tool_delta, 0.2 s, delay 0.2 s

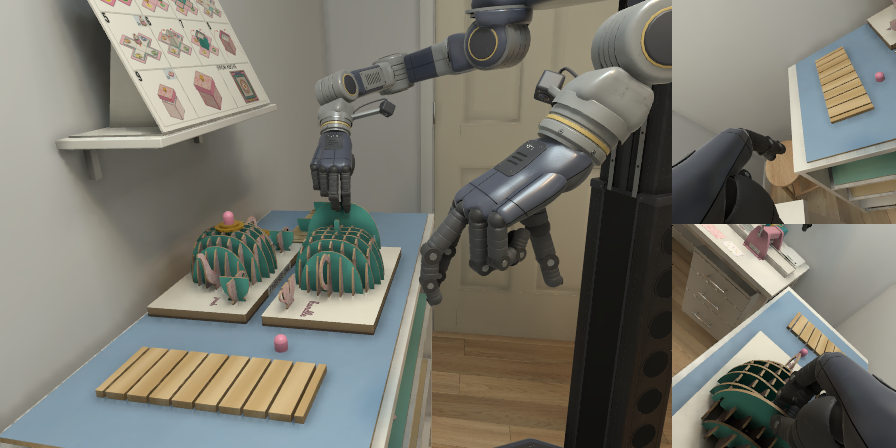R -1 275 930, 1 100 1, -13 1 -99, 0, tips 16 42 124, 22 56 124, 3 54 122, -10 41 66, -22 39 60. L 137 213 436, 0 100 1, 100 0 10, 96, tips 15 12 123, 24 -105 125, 6 -106 126, -10 -40 66, -21 -39 60. Base. Camera 436, -2 32 95, 100 6 0

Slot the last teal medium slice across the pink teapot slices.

R500500525500500500500t501515494i499493498m501494497r500500500l500500500 L500500500t500500500i500499500m500500500r500500500l500500500 B500500500
